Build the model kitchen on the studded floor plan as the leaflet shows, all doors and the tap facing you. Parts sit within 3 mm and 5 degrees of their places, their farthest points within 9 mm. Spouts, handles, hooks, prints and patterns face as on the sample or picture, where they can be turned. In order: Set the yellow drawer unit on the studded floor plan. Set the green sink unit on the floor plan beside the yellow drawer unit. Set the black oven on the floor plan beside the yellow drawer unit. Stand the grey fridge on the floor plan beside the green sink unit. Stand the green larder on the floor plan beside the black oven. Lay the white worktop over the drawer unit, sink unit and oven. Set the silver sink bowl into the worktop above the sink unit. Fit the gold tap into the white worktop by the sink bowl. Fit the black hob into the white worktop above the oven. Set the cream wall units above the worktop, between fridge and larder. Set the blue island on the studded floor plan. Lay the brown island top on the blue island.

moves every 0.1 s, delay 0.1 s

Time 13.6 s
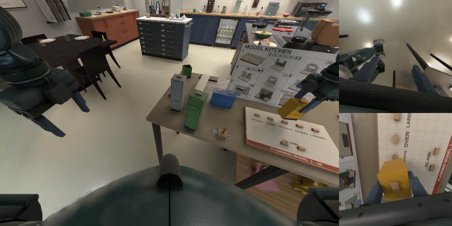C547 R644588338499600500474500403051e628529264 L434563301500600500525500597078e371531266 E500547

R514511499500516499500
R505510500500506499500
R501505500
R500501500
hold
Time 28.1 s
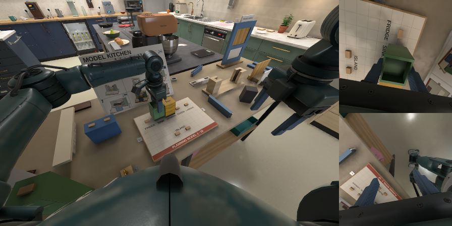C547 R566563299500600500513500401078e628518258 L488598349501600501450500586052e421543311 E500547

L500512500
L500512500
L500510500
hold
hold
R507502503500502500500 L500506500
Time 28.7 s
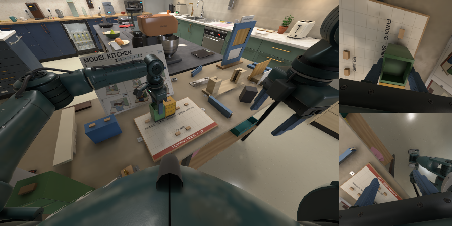C547 R566563299500600500513500401078e628518258 L488599349500600500450500587052e422544311 E500547

R516505506500506500500 L500502500500500500516
R531509510500511500500
R544512513500515500500 L500500500
R553515515500519500500 L500492500
R558517516500521500500 L500482500
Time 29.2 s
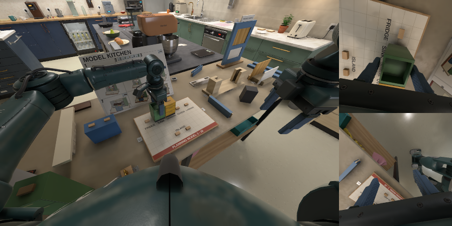C547 R581567304499600500495500400078e633528249 L488599349500600500450500587068e422544311 E500547

R559518517500521499500 L498469498500501500500
R559518517500521499500 L494460494500503500500
R559517517500521499500 L482462483500511500500e479479493
R560517518500521500500 L468468471500518500510
R559516518500521500500 L461475464500523500500
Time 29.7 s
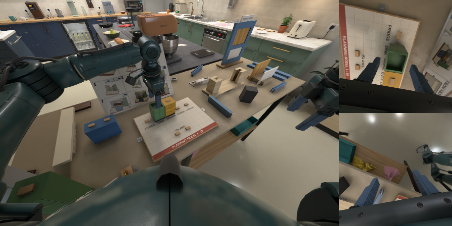C547 R612576312499600500457499410078e634536242 L482582344501600501460500592068e412535308 E500547

R558516517500520499500 L460479463499524500500
R555516517500519499500 L460480462499524501500
R549515515501518499500e497493511 L459479462499524501500
R536510511501513499500 L459479462499525501500
R522504508501508499500 L459480462499524501500
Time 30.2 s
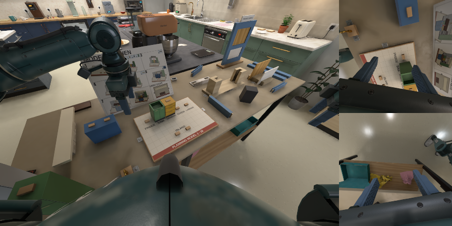C547 R641585320499600499429499430078e634534246 L461570324501600501502499600078e390533293 E500547

R510502505 L459480461499524501500e464493460
L460480462499524500500e468488456
L464482465499522500500
L467484469499520500500
L476488478499515501500
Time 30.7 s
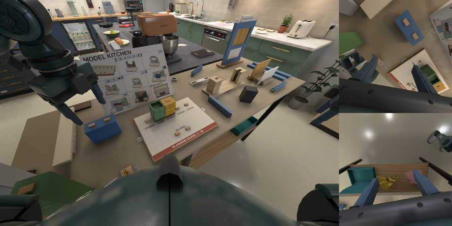C547 R645585322500600500426500433078e633533247 L440560306501600501543499590078e374530272 E500547

L485492486499509501500
L493496494499504501500
L498499498
hold
hold
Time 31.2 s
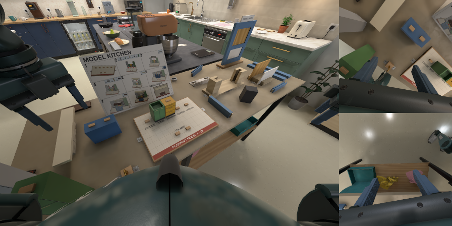C547 R645585322500600500426500433078e633533247 L434557300500600500553500585078e372530268 E500547

B500499502
B499495509
B498489518
R501501500 B497483528
B497477536
B497473543
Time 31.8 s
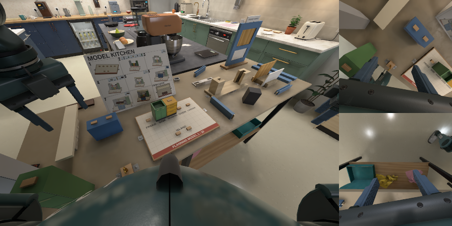C547 R645585322500600500426500433078e635533249 L434557300500600500553500585078e373530266 E500547

B497469549
B496467554
B496465558
B496464559
B496463559
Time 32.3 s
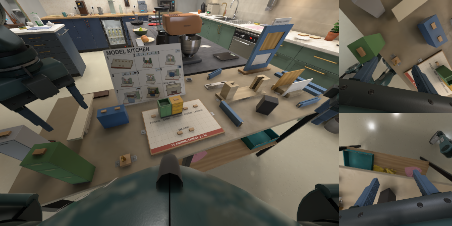C547 R645585322500600500426500433078e635533250 L434557300500600500553500585078e373530265 E500547

B496464558
B497466555
B497469550
B497473544
B497478536
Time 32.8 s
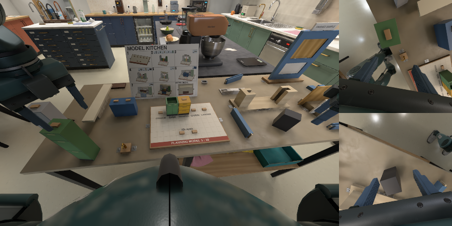C547 R645586322500600500426500433078e634533249 L434557300500600500553500585078e373530266 E500547

B498483528
B499489519
B499495509
hold
hold
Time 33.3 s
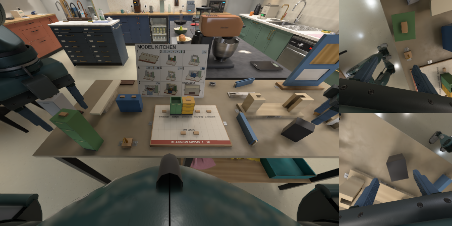C547 R645586322500600500426500433078e633533247 L434557300500600500553500585078e372530268 E500547

hold
hold
R500503500
R500507500500501500500
R500511500
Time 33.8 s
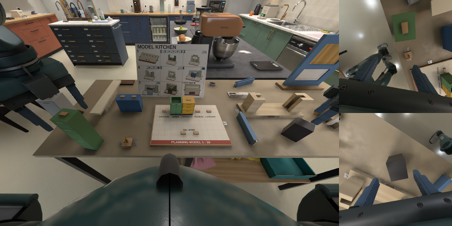C547 R645586322500600500425500433078e633534247 L434557300500600500553500585078e372530268 E500547

R500511500
R500507500
hold
hold
hold
R498506500
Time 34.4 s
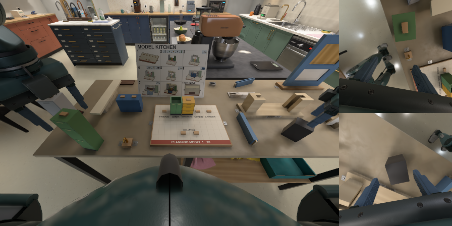C547 R645590322500600500425500434078e633534247 L434557300500600500553500585078e372530268 E500547

R496513499500499500500
R496523499
R498530499
R499527499
R500518500
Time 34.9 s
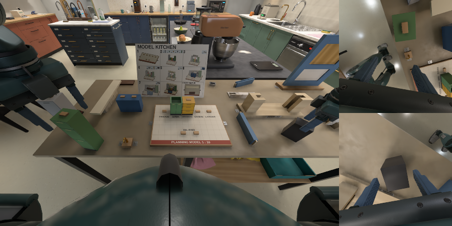C547 R643600321500600500426500433078e634536247 L434557300500600500553500585078e372530268 E500547

R500508500
hold
R500500500
hold
R500500500500500500460
R500500500500500500460
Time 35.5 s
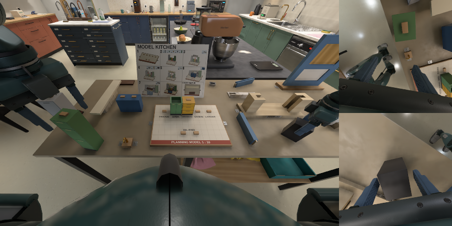C547 R643604321500600500426500433077e634536248 L434557300500600500553500585078e372530268 E500547

R500500500500500500460
R500500500500500500460
R500500500500500500460
R500500500500500500490
R500498500500500500490
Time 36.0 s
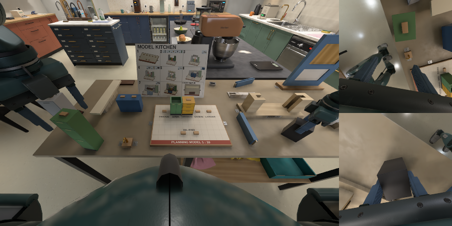C547 R643604321500600500426500433052e634536248 L434557300500600500553500585078e372530268 E500547

R500492500500500500490
R499483501500499500500
R495469502500495500500
R490460503500488500500
R478467507500475499500
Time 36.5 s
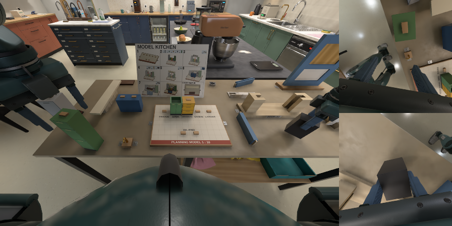C547 R641592322500600500432500427051e633535247 L434557300500600500553500585078e372530268 E500547

R467480512500463499500
R461488515500456500500
R461492514500455500500e495489517
R461492514500455500500
R461491514500455500500
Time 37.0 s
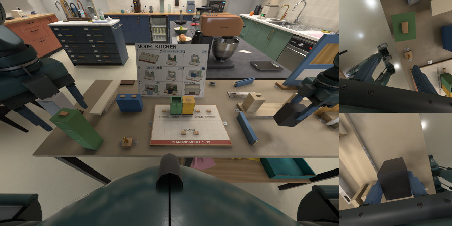C547 R622584329501600500501500400051e632530254 L434556300500600500553500585078e372530268 E500547

R461493513500455500500
R461493514500455500500
R461492514500455500500
R461492514500455500500e489489522
R461492513500456500500e487487523
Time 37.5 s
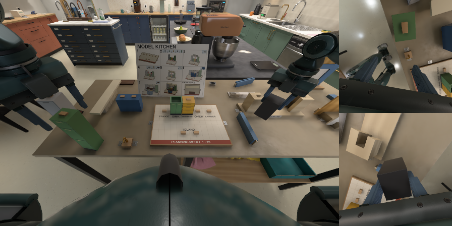C547 R601581337500600500575500434051e627525266 L434557300500600500553500585078e372530268 E500547

R461492514500455500500
R461492514500455500500
R461492514500454500500
R461492514500455500500
R461492514500455500500e480491523
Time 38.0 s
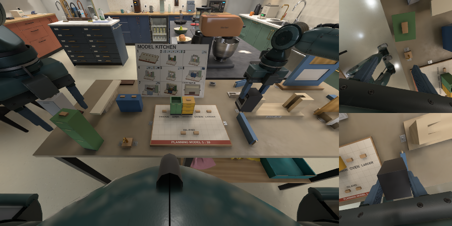C547 R580577344501600499599500511051e618521279 L434557300500600500553500585078e372530268 E500547

R462492514500455500500
R461492514501455500500
R461493513501455500500
R462493513500455500500e474496522
R462492514500455500500e472495521
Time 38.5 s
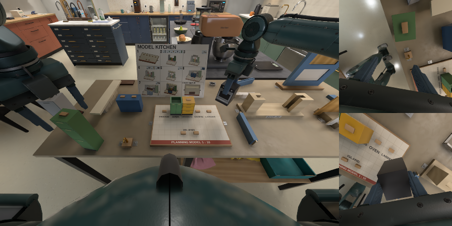C547 R560573352501600500559500581051e606519292 L434557300500600500553500585078e372530268 E500547

R462495514500456500500e471497520
R467509511501462500500
R474524509501469500500
R486540506500482500500
R496548503500494500500
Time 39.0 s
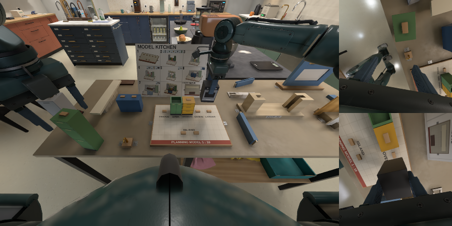C547 R545582357501600500501500600051e594523301 L434557300500600500553500585078e372530268 E500547

R501540500
R501525499e501508501
R500510500
R500503500
hold
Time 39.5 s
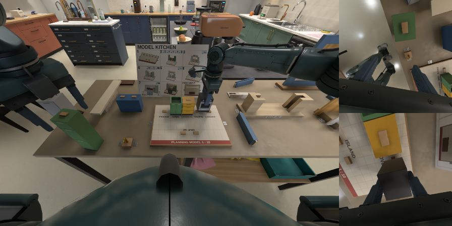C547 R545594357501600500500500600051e595528302 L434557300500600500553500585078e372530268 E500547

hold
R494502499
R488505499
R486509499
R489511499
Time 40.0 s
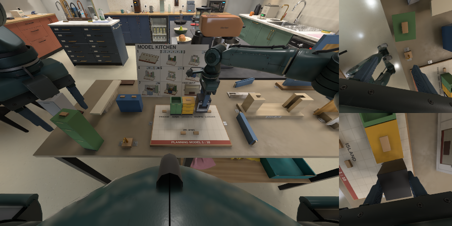C547 R541597357501600500500500600051e592529303 L434557300500600500553500585078e372530268 E500547

R494512499499501500500
R499512499
R500512499500500500500
R500513499
hold
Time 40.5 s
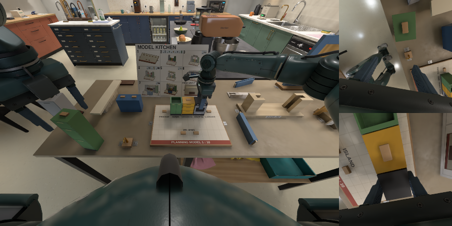C547 R539601357501600500501500600052e591532305 L434557301500600500553500585078e372530268 E500547

hold
hold
R500506500500500500500 L494500506500498500500
R500502500500500500516 L486499512500495500500
R500501500 L473497521500490500500
R500498501 L461496529500486500500
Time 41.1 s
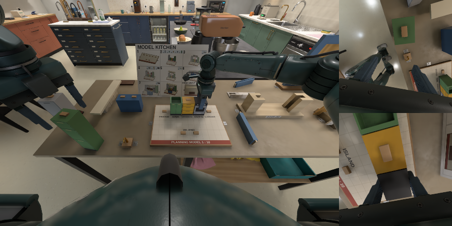C547 R539601357501600499501501600061e591532304 L430557304500600500549500587078e371531265 E500547

R500491500 L453496534500483500500
R500482500 L449496537500481500500
R500468499500502500500e501482497 L448496538500481500500
R502457496500505500500e502475495 L448497538500481501500
R507458486500518500500 L451501536500482501500
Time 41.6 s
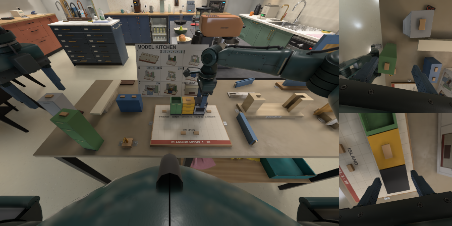C547 R539591357501600500503500600068e592525303 L405554323501600499518500598078e370533265 E500547

R512468475500532500514 L457505532501485501500
R515478469500540500500 L473511520501490501500
R516485467500542500500e526488479 L489514509e499500499
R516489466499543501500e525489478 L498510503
R516490466499544501500e524491477
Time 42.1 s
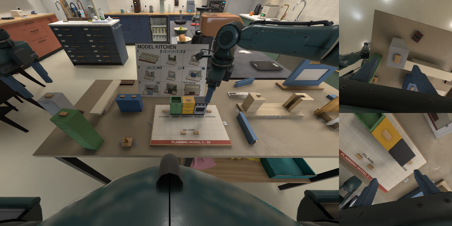C547 R546577342501600500561499579082e605517292 L390559334500600500500500600078e371533267 E500547

R516490467499544501500e523493476
R516490467500544500500 L500500500
R515490467500543500500
R515489467499543501500
R516489467499544501500e519496472
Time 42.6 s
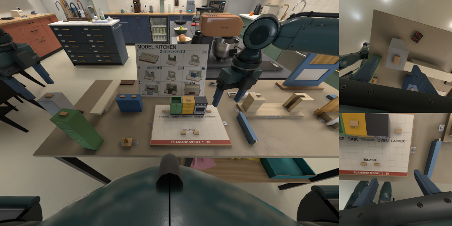C547 R554571324500600501599500511082e617515279 L390559334500600500500500600078e371533267 E500547

R516489467499544500500
R516490466499544500500
R516490467499543500500
R515491470500540500500
R513492473500536500500
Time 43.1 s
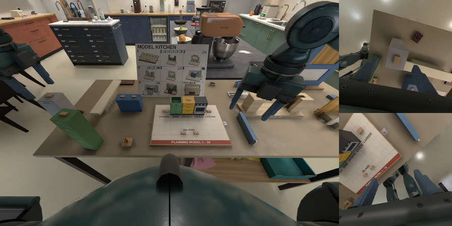C547 R563565307500600500577500436082e626516263 L390559334500600500500500600078e371533267 E500547

R509494481499526500500
R506496488499516500500
R503498495500508500500
hold
R500500500
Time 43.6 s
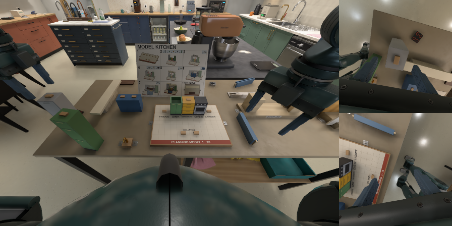C547 R566563299500600501550500413082e628519258 L390559334500600500500500600078e371533267 E500547

hold
L500501500
L500507501
L501515502
L501526503
L500533502
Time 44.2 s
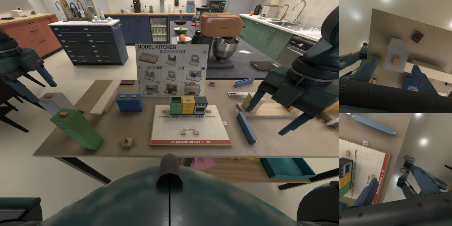C547 R566563299500600500550500414082e628519258 L391565335500600500500500600078e371534266 E500547

L499530500
L500521500
L500510500
R500500500 L500503500
hold
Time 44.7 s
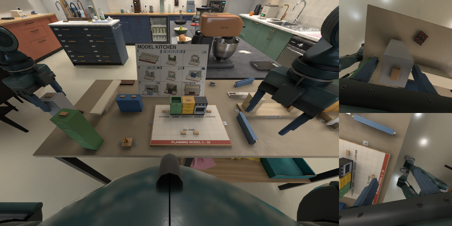C547 R566563299500600500550500414082e628519258 L390575335500600500500500600078e370537264 E500547

hold
L500500500500500500460
L500500500500500500460
L500500500500500500460
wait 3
L500500500500500500460
L500500500500500500460
L500500500500500500460
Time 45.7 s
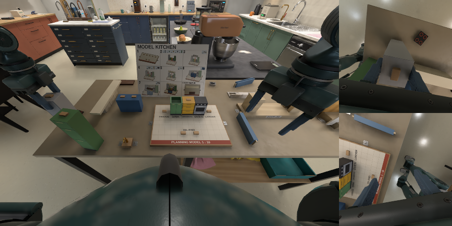C547 R566563299500600500550500414082e628519258 L390575335500600500500500600052e370537264 E500547

L500500500500500500490
L500496500500500500490
L500489500500500500490
L501474501
L503459501
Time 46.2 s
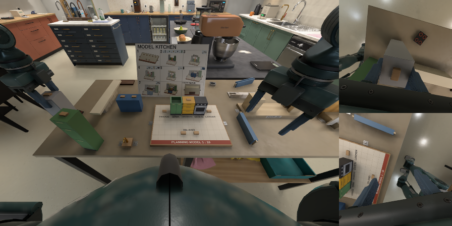C547 R566563299500600500550500414082e629519258 L390570335500600500500500600052e371536265 E500547

L515454504e508484516
Re499496499 L535460509e512481523
L551472513e516478526
L560484515e519475526
L561492515e522477527
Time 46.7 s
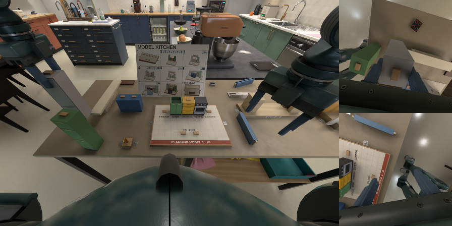C547 R566563299500600500550500414082e628518257 L410553340500600500500500600052e378525277 E500547

L562494515e526482530
L563494515e530486532
L563494516e534488533
L562494516e537489531
L561494515e541490530
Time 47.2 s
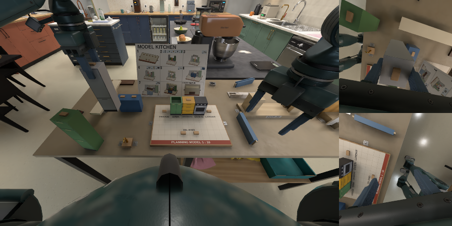C547 R566563299500600500550500414082e628518257 L443550347500600499500501600052e395518294 E500547

L562495515501501500500e545491528
L562496515e548491525
L560502515e549495522
L559512515e549501520
L553524514e544508517
